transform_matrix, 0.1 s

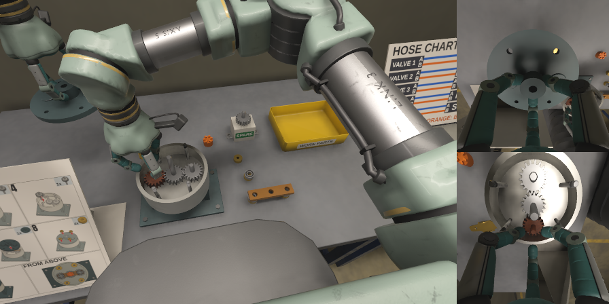R 408 109 169, 0 0 -100, -87 50 0, 32, tips 0 -23 146, 21 12 146, -21 12 146. L 589 275 260, 0 0 -100, 50 -87 0, 33, tips 0 25 145, 22 -12 146, -21 -12 146. Camera 102 -11 576, 60 -12 -79, -18 -98 0
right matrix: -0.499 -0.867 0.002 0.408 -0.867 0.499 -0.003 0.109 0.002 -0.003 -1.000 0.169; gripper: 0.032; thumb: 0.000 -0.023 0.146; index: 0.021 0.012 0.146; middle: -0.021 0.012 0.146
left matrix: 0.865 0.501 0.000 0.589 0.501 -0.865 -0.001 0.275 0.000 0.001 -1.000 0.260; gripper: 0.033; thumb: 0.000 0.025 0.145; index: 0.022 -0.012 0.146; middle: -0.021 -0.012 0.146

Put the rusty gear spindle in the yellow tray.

right matrix: -0.499 -0.867 0.002 0.408 -0.867 0.499 -0.004 0.110 0.002 -0.003 -1.000 0.158; gripper: 0.022; thumb: 0.000 -0.018 0.145; index: 0.016 0.009 0.144; middle: -0.015 0.009 0.144
left matrix: 0.865 0.501 0.001 0.589 0.501 -0.865 0.000 0.275 0.001 0.001 -1.000 0.263; gripper: 0.018; thumb: 0.002 -0.003 0.130; index: -0.014 0.011 0.117; middle: 0.008 0.004 0.127
